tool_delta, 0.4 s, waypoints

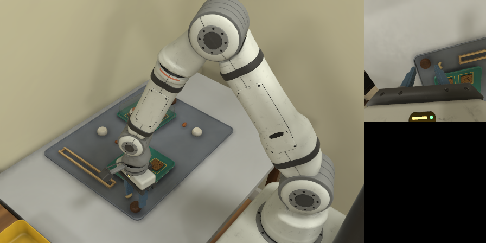R -61 916 739, 1 100 0, -68 0 73, 48. Base. Camera 1774, 5 65 76, 100 -7 0

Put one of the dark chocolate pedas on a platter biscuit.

R501501537500500500500 B500500500
